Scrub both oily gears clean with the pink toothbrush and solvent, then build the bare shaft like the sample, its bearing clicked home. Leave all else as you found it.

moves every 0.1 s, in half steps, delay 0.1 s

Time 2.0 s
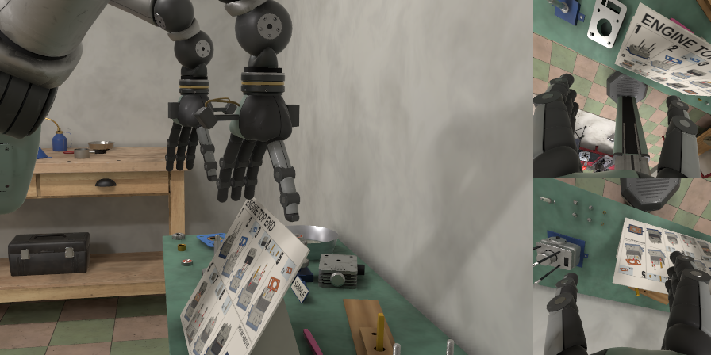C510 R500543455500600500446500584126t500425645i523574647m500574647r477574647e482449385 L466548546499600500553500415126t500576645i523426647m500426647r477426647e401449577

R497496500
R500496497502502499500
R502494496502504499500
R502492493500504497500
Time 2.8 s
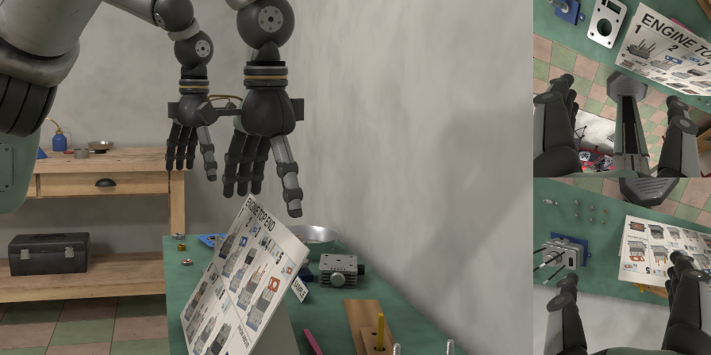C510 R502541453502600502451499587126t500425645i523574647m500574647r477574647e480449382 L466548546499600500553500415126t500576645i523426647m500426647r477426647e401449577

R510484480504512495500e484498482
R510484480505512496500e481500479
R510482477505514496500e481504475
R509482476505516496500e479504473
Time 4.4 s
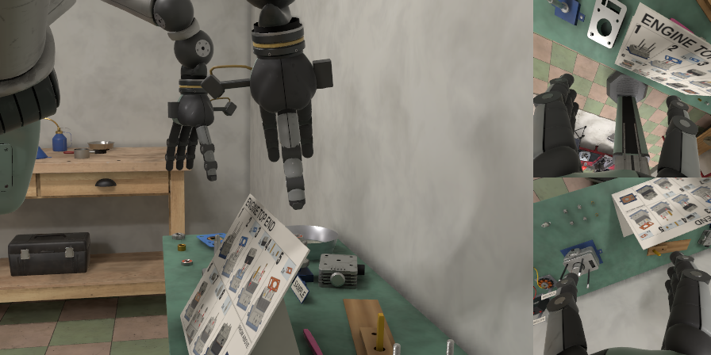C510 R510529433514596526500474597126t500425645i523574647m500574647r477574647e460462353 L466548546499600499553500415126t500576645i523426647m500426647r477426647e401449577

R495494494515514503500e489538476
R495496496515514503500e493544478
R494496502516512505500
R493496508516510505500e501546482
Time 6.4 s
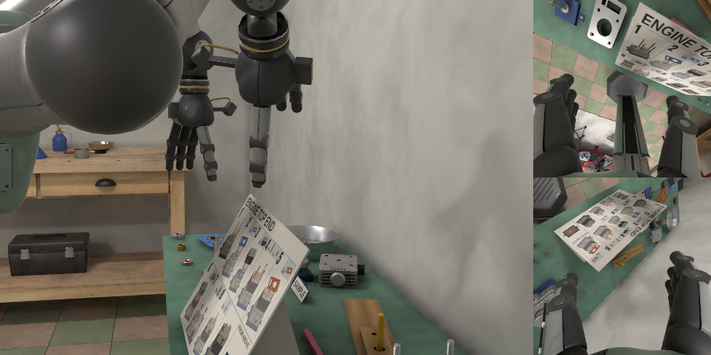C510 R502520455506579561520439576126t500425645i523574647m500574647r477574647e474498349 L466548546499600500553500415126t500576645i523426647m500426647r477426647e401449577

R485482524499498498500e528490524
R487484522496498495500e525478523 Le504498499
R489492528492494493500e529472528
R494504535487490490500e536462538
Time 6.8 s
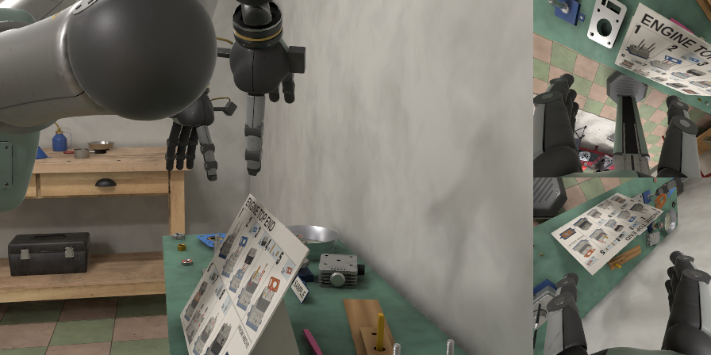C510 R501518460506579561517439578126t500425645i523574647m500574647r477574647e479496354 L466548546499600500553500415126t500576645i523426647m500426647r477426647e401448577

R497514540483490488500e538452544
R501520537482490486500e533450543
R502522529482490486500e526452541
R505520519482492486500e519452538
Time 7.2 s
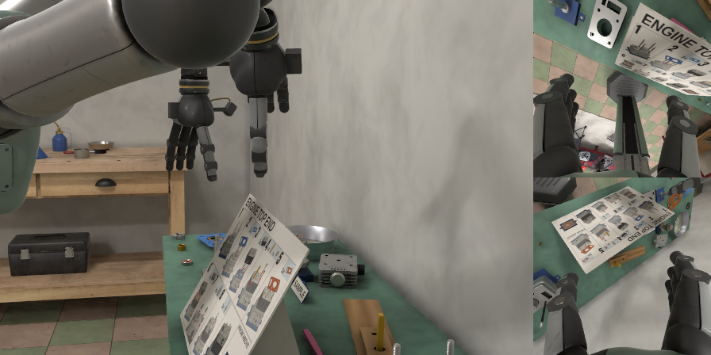C510 R501521468509586551506449586126t500425645i523574647m500574647r477574647e487487362 L466548546499600500553500415126t500576645i523426647m500426647r477426647e401449577

R506518511481494485500e515452533
R508514507482496483500e509450536
R511512504483498485500e506452531
R513510500485498487500e502456529
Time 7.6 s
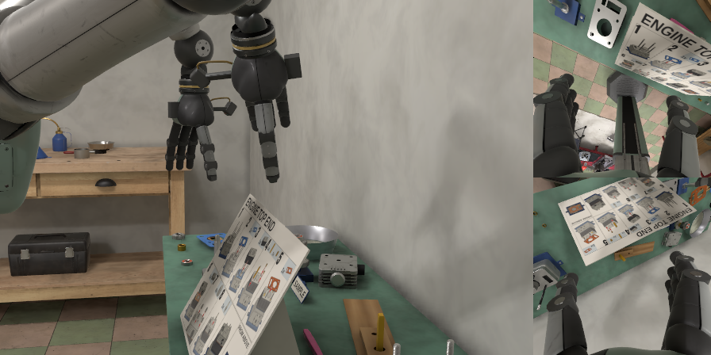C510 R503526470517590539497461592126t500425645i523574647m500574647r477574647e490477369 L466548546499600500553500415126t500576645i523426647m500426647r477426647e401448577

R515508496485500487500e498458527
R514506492485500487500e495460524
R516502491486500485500e494462522
R513500490489500488500e495466519
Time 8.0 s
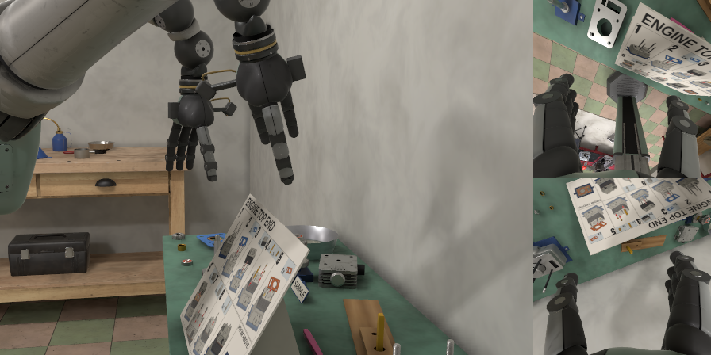C510 R508528468526592529494472596126t500425645i523574647m500574647r477574647e489468375 L466548546499600500553500415126t500576645i523426647m500426647r477426647e401449577

R513500490490502490500e493470518
R513500490490502490500e492472516
R510500490491502492500e494476515
R508498491492502493500e496482511
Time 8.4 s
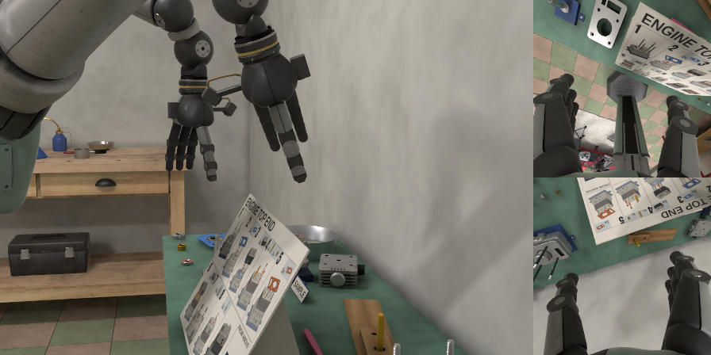C510 R511528466533592522493480598126t500425645i523574647m500574647r477574647e487461378 L466548546499600500553500415126t500576645i523426647m500426647r477426647e401449577

R505498494495500494500e497486510
R504496495496500495500e498490507
Re499492506
hold
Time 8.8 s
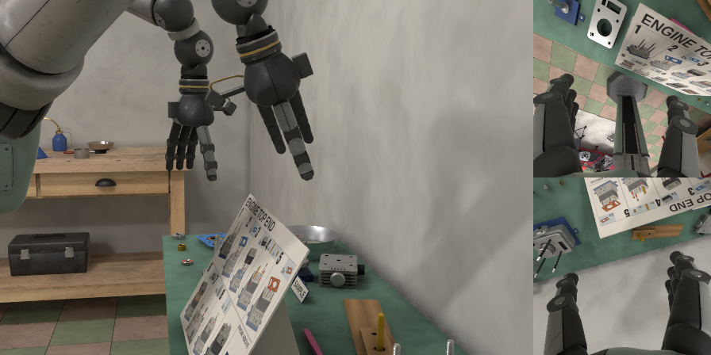C510 R513528464536591518493484598126t500425645i523574647m500574647r477574647e486458379 L466548546499600500553500415126t500576645i523426647m500426647r477426647e401448577

hold
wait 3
R494498499
R494496499
hold
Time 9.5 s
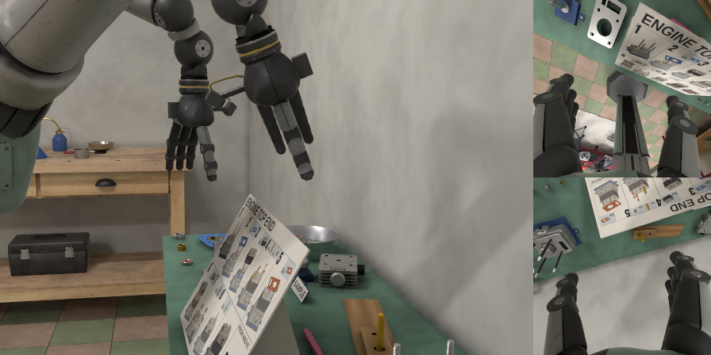C510 R513528464536591518493484598126t500425645i523574647m500574647r477574647e486457379 L466548546499600500553500415126t500576645i523426647m500426647r477426647e401448577

R496498501
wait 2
B501502499
B502507498
B503514496
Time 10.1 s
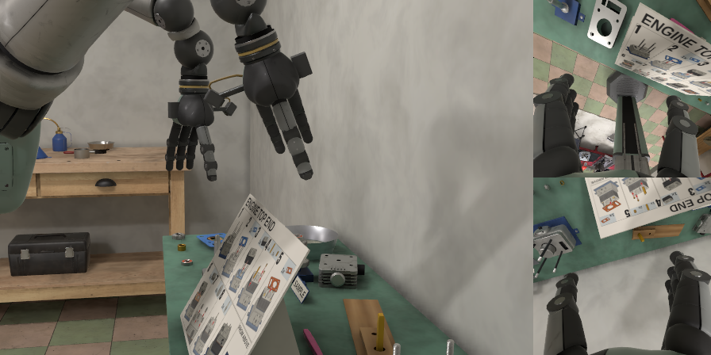C510 R513528464536591518493484598126t500425645i523574647m500574647r477574647e486457379 L466548546499600500553500415126t500576645i523426647m500426647r477426647e401448577

B505520494
B508526491
B509532489
B510538488
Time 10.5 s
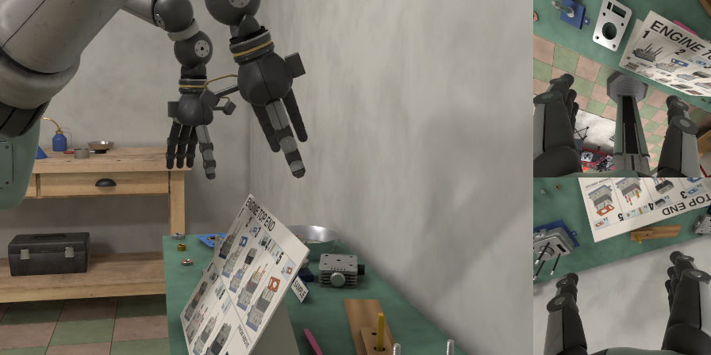C510 R510528470537591517495483598126t500425645i523574647m500574647r477574647e482457386 L465548552499600500552500414126t500576645i523426647m500426647r477426647e400448585

B512543486
B514548484
B515553483
B516557482
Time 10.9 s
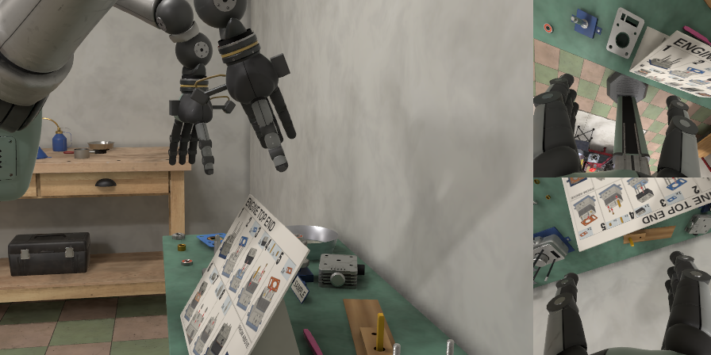C510 R505528482537591516499483599126t500425645i523574647m500574647r477574647e473457399 L463548567499600500548500412126t500576645i523426647m500426647r477426647e400448602

B517560481
B518563480
B519566478
B520569477
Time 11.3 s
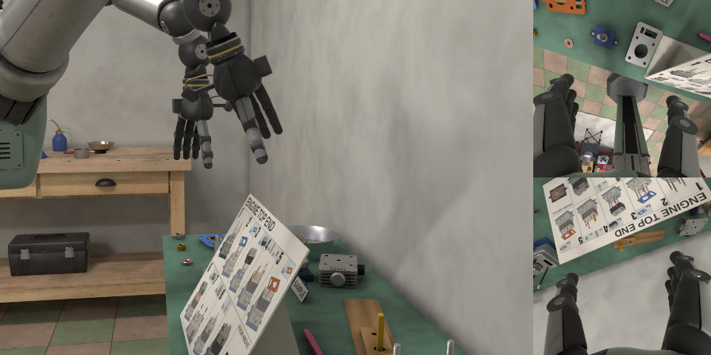C510 R499528501538591514504484599126t500425645i523574647m500574647r477574647e463457420 L462548588499600500543500410126t500576645i523426647m500426647r477426647e401448626

B520569478
B520570478
B520570477
B520570477
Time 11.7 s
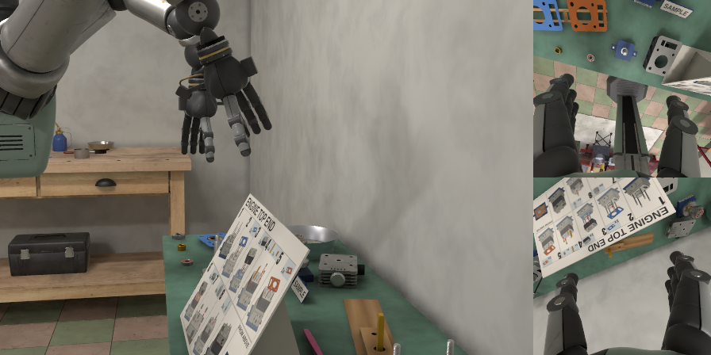C510 R493528523539591511511484598126t500425645i523574647m500574647r477574647e451457444 L462548612499600500537500407126t500576645i523426647m500426647r477426647e404448654

B520570477
B519567478
B519565479
B518563480
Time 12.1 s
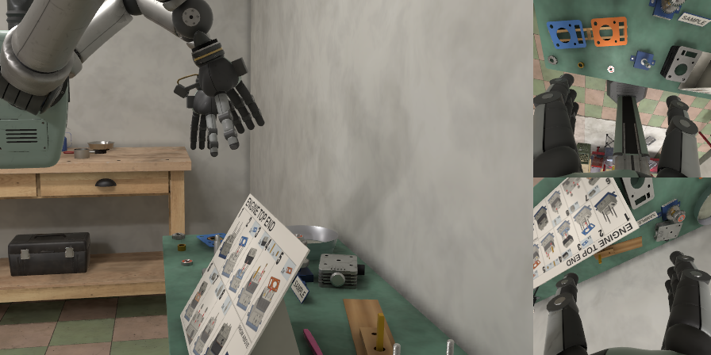C510 R489528546540591508518484597126t500425645i523574647m500574647r477574647e441457470 L464548637499600500530500405126t500576645i523426647m500426647r477426647e409448682

B517560480
B516556481
B515551483
B513548485
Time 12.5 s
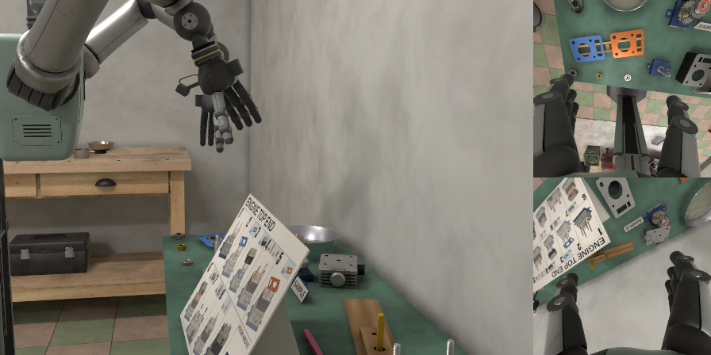C510 R486528565540591506524484596126t500425645i523574647m500574647r477574647e434457492 L467548658499600500525500403126t500576645i523426647m500426647r477426647e415448706

B512542486
B510536488
B508531490
B507526492
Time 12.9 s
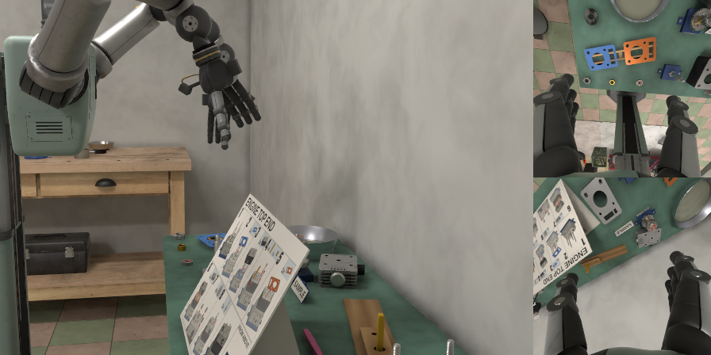C510 R485528579540591504528484595126t500425645i523574647m500574647r477574647e430457508 L470548672499600500520500402126t500576645i523426647m500426647r477426647e420448723

B505519494
B503512496
B501506498
hold
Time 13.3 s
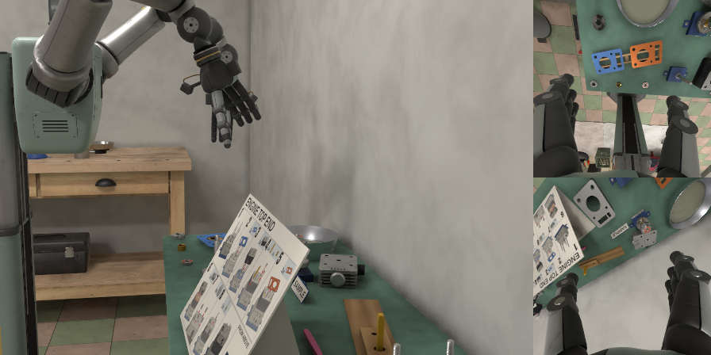C510 R485528586540591503529484594126t500425645i523574647m500574647r477574647e429457516 L471548679499600500519500402126t500576645i523426647m500426647r477426647e422448731

hold
hold
hold
hold
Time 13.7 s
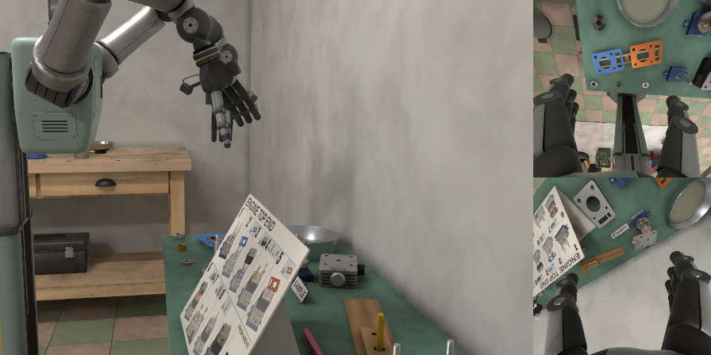C510 R485528585540591503530483594126t500425645i523574647m500574647r477574647e428457516 L471548679499600500518500402126t500576645i523426647m500426647r477426647e422448731

hold
hold
hold
L502508506500494500500t500499500i500501500m500501500r500501500
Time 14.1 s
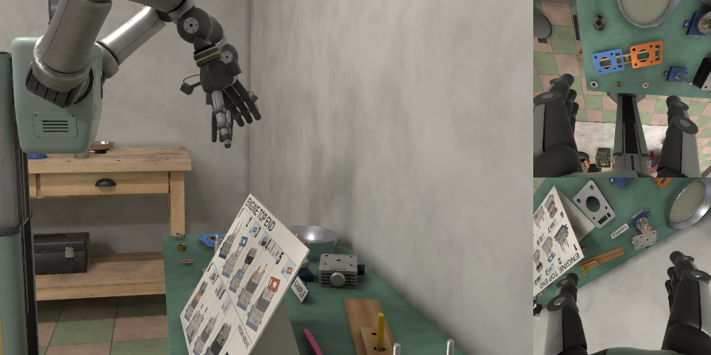C510 R485528586540591503530484594126t500425645i523574647m500574647r477574647e429457516 L471548679499600500519500402126t500576645i523426647m500426647r477426647e422448731

L508522511500486500500t500496500i500504500m500504500r500504500
L516540521500476500500t500492500i500508500m500508500r500508500
L523556527500466500500t500490500i500510500m500510500r500510500
L532574536499454498500t500490500i500510500m500510500r500510500
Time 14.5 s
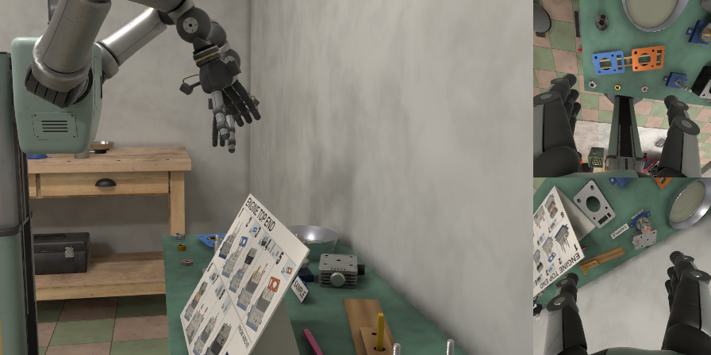C510 R485528585540591503530484594126t500425645i523574647m500574647r477574647e429457516 L473553681499600500528500404123t500571645i523431647m500431647r477431647e425452732

L538592544500444497500t500491500i500510500m500510500r500510500
L543602550500436497500t500493500i500510500m500510500r500510500
L549608551499432498500t500494500i500511500m500511500r500511500
L549610551499432498500t500494500i500511500m500511500r500511500e537600515
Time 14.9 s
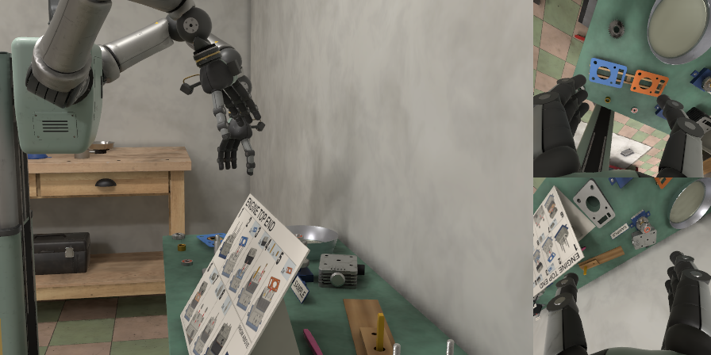C510 R485528586540591503529484594126t500425645i523574647m500574647r477574647e428457516 L482572690499600500564500423099t500561646i523444647m500444647r477444647e432465735

L547612552502432499500t500493500i500511500m500511500r500511500
L542606548502438499500t500492499i500504500m500504500r500504500
L538598544500444497500t500491499i500505500m500505500r500505500
L531582534500454497500t500490500
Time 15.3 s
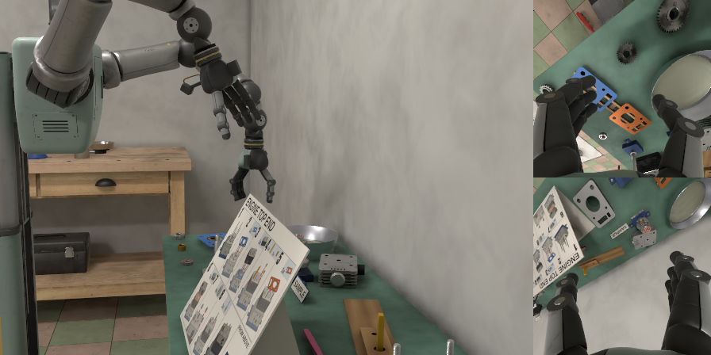C510 R485528586540591503530484594126t500425645i523574647m500574647r477574647e428457516 L493596701499600500593501463080t500554646i523455647m500455647r477455647e439485737

L524562525500466497500t500498500
L516544518500476497500t500484499i500510499m500510499r500510499
L508530511499486498500t500500499i500501500m500501500r500501500
L501514504499494498500t500498500
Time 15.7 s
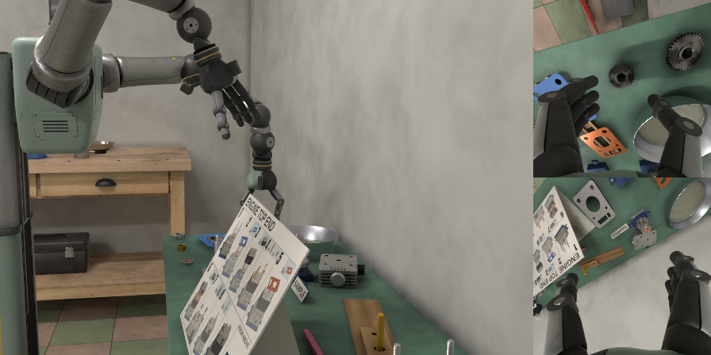C510 R485528586540591503530484594126t500425645i523574647m500574647r477574647e428457516 L498611707500600500599500490067t500545645i523460647m500460647r477460647e442498736

L498502501t500501500i500497500m500497500r500497500
Li500498500m500498500r500498500
hold
hold
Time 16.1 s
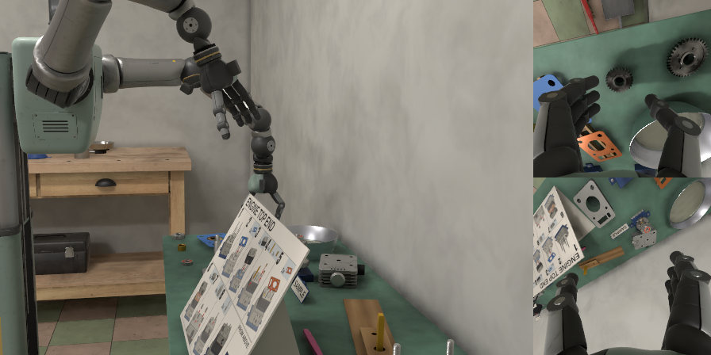C510 R485528586540591503530484594126t500425645i523574647m500574647r477574647e428457516 L499613707500600500600500492066t500543645i523459647m500459647r477459647e442499736

hold
hold
L497496502
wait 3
L495510504
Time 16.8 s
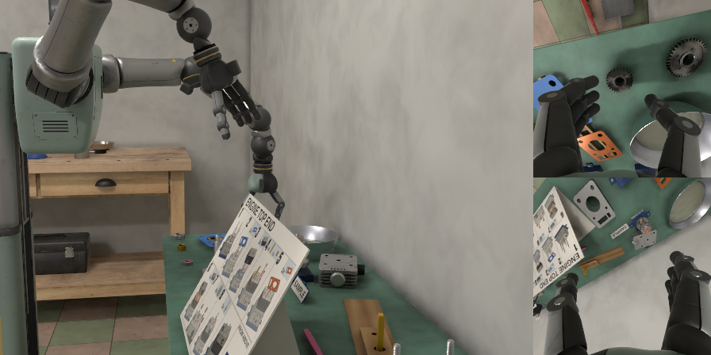C510 R485528586540591503530484594126t500425645i523574647m500574647r477574647e428457516 L499613707500600500600500492066t500543645i523459647m500459647r477459647e442499736

L494524505t500494500i500503500m500503500r500503500
L492542509501500502500t500499500i500501500m500501500r500501500e503544498
Re504500502 L492552509t500496500i500502500m500502500r500502500
L490548507t500489498i500506499m500506499r500506499
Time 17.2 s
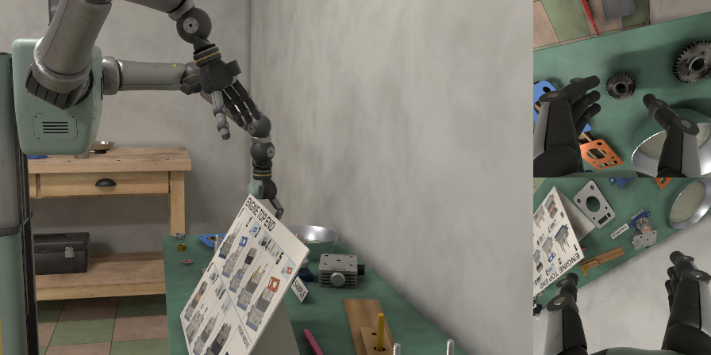C510 R485528586540591503530484594126t500425645i523574647m500574647r477574647e428458516 L498620709499600500600501492062t500540645i523460647m500460647r477460647e442503736

L497528502t500497500i500501500m500501500r500501500
L496518501t500502500
hold
Li500499500m500499500
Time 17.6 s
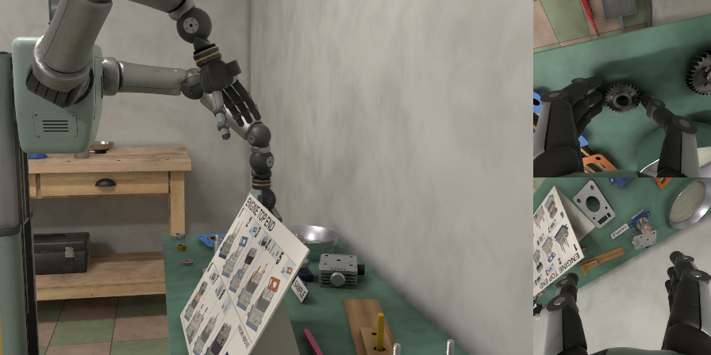C510 R485528586540591503530484594126t500425645i523574647m500574647r477574647e428457516 L497625709499600500600501492057t500537645i523463647m500463646r477463646e443508735

Lt500498500i500502500m500502500r500502500
Lt500494500i500505500m500505500r500505500
L498500501t500490500i500509500m500509500r500508500
Lt500488500i500511500m500511500r500511500
Lt500499500i500503500m500503500r500504500
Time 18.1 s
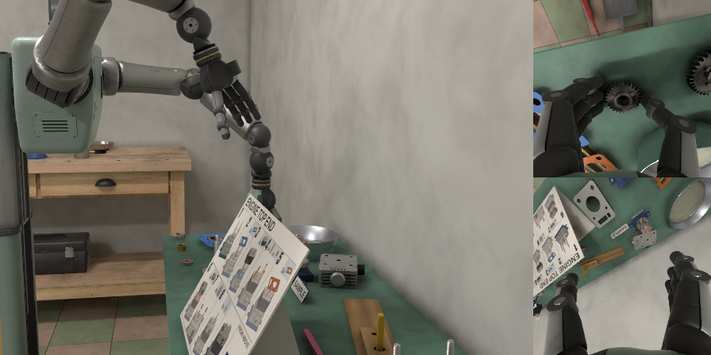C510 R485528586540591503530484594126t500425645i523574647m500574647r477574647e429457516 L497625709499600500600501492050t500534645i523466647m500466647r477466646e443508735

Lt500497499r500499500
Lt500490497i500502499m500506499r500501499
Lt500482494i500506498m500510498r500506498
Lt500484495
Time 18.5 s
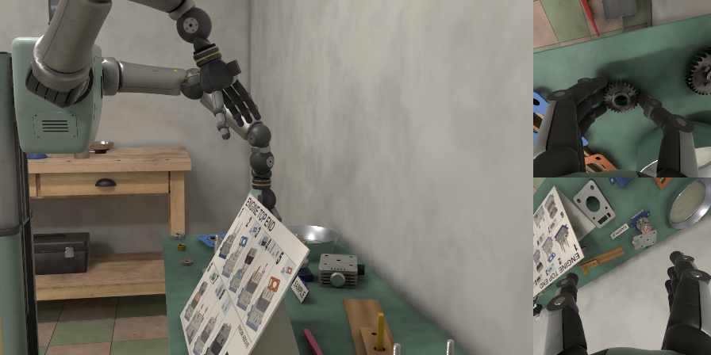C510 R485528586540591503530484594126t500425645i523574647m500574647r477574647e429457516 L497625709499600500600501492046t500531645i523471646m500468647r477470646e443508734

Lt500483495i500508499m500515497r500508499
Lt500483496i500506499m500517497
Lr500507499
Lm500517497
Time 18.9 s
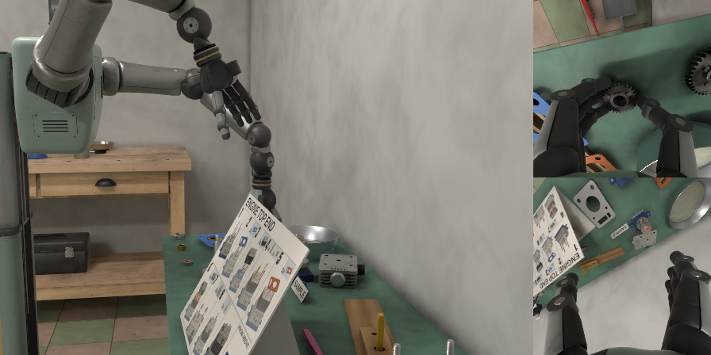C510 R485528586540591503530484594126t500425645i523574647m500574647r477574647e428457516 L498625709499600500600501492044t500528644i523476645m500467646r477474646e443508734

R500498500t500501500i500499500m500499500r500499500 L496498501
R505502494500506497500t500505500i500495500m500495500r500495500 L494488499499498498500
R513506485502512493500t500508500i500492500m500492500r500492500 L493474498497494500500
R528512474503518488500t500510500i500490500m500490500r500490500 L484452492493486500500
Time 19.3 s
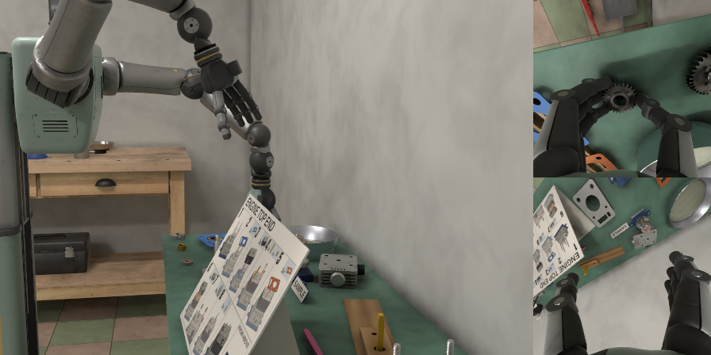C510 R486528585541591503531483594126t500427645i523572647m500572647r477572647e429458516 L497625709499600500600501493044t500528644i523476645m500467647r477474646e442508735

R541516461505528484500t500510500i500490500m500490500r500490500 L472436486487476502500
R557524449509540486500t500508500i500490500m500490500r500490500 L461420482481466505500
R571532441511548492500t500507499i500489499m500489499r500489499e519522498 L456414478476458505500
R583542431512554503500t500506499i500489499m500489499r500489499e528516511 L456420478478456507500
